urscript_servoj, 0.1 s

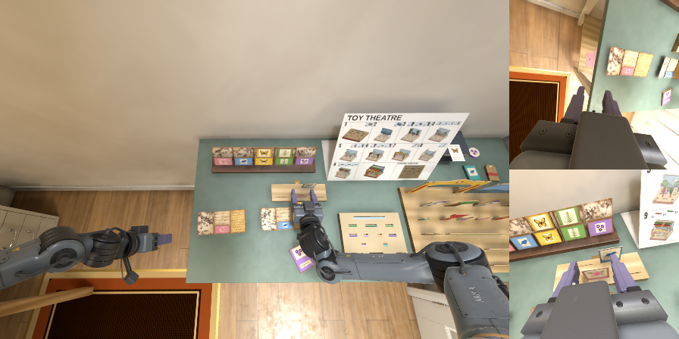R joints 34 37 -113 95 68 -47 53, 433 -180 83, 88 0 -48, 0 -100 0, 60. L joints 65 83 -118 126 -26 -19 115, 268 300 137, 17 -31 -94, -1 -95 31, 36. Torso joints 743. Base. Head 0 69. Camera 216 0 890, 36 0 -93, 0 -100 0
servoj([0.5880, 0.6521, -1.9759, 1.6512, 1.1848, -0.8123, 0.9230]) # right
rq_move(93) # right
servoj([1.1375, 1.4413, -2.0529, 2.2029, -0.4609, -0.3349, 2.0033]) # left
rq_move(158) # left
set_torso([0.743])
set_base([0.000, 0.000, 0.0000])
set_head([-0.0018, 1.2000])

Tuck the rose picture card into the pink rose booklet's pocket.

rq_move(126) # right
set_base([0.000, 0.000, 0.0001])
